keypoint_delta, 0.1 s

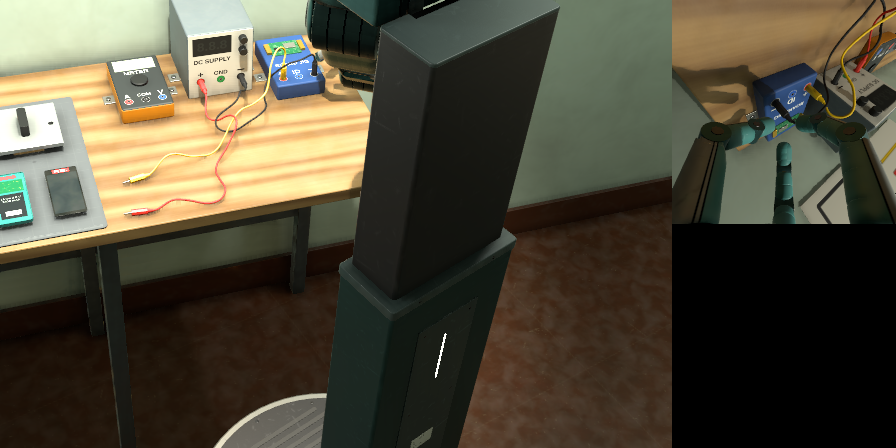R 80 1222 1719, -67 69 29, -68 -72 15, 28, tips 0 -20 150, 21 12 151, -20 12 151. Base. Camera 1311, 5 70 71, 100 -8 0

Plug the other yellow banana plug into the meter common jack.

R491481485494483537500464545t500495502i502501501m498501501 B500500500
